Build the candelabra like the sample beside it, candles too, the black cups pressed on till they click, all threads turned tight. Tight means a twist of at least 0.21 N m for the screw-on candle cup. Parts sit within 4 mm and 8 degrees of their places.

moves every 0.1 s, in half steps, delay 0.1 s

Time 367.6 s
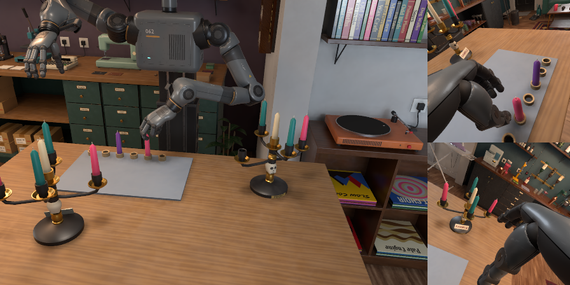C526 R368574526512598484483486402096t517487622i529606623m506607625r482607621e333520642 L444641552473593525568500574034t517479623i526427624m506429624r487460567e546612608

L481530519i500504500m500505500
L485526514499498502500t500496500i500504500m500505500
L490520509t500496500i500504500m500505500
L495514507500500500500t500496500i500504500m500505500
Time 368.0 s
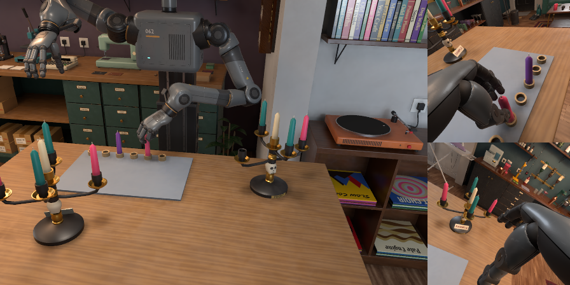C526 R368574526512598484483486402096t517487622i529606623m506607625r482607621e333520642 L440646555472593525567500574025t517475623i525432624m506434624r487460567e544614610

L497508503t500496500i500504500m500505500
Lt500496500i500504500m500505500
Lt500496500i500504500m500505500
Lt500496500i500504500m500505500
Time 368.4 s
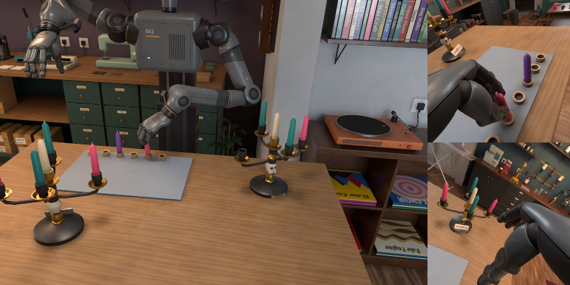C526 R368574526512598484483486402096t517487622i529606623m506607625r482607621e333520642 L440648555472593525567500574015t517470624i525437624m506441625r487460567e544615611

Lt500501500i500504500m500501500
Lt500501500i500504501
Lt500498499i500499500m500502499
Lt501491498i500501499m500504498r500500499
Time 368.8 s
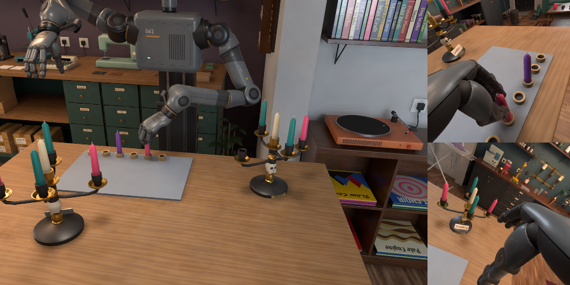C526 R368574526512598484483486402096t517487622i529606623m506607625r482607621e333520642 L440648555472593525567500574013t517471624i525441625m506442625r487460567e544615611

L500496500t501488497i500503498m500505498r500500497
L500490500m500505498
L502476501i500504499r500500497
L504460499m500506498r500500497
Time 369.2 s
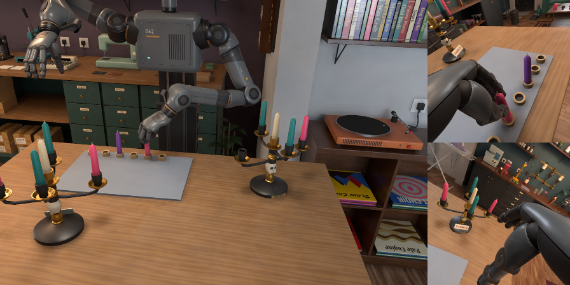C526 R368574526512598484483486402096t517487622i529606623m506607625r482607621e333520642 L440646555472593525567500574010t517468623i525440624m506442625r487460564e544615611

L517446489r500500497
L535438474500498500500i500505498r500500497
L556438462500494500500m500506497r500500497
L571440455500492500500t501490497
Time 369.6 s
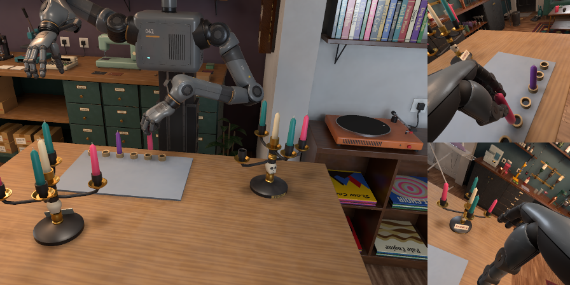C526 R368574526512598484483486402096t517487622i529606623m506607625r482607621e333520642 L445634551472593524566500575010t517468623i525440624m506443625r487459560e547612607

L579444450502490501500r500499498
L581450450502490501500t501489497
L583454451501490498500r500499499e535472504
L585456452499490497500r500499499
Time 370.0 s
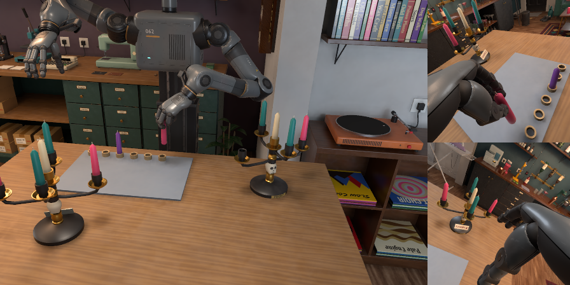C526 R368574526512598484483486402096t517487622i529606623m506607625r482607621e333520642 L462623541470593523560500580010t517468623i525440624m506443625r487459558e555605606

L586458450500488500500i500506498m500507497r500499499
L588460448500488500500t501489497r500499499
L590462449500488500500t501488497
L589464451501488498500
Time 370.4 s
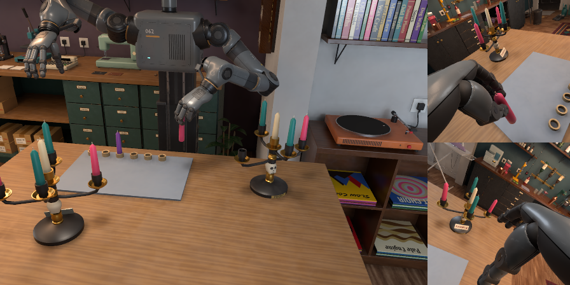C526 R368574526512598484483486402096t517487622i529606623m506607625r482607621e333520642 L484613528468593519552500585010t517468623i525440624m506443625r486457556e563598608

L588466450501488498500m500507496
L588466448500488500500
L590468449500488500500
L592468450500488500500
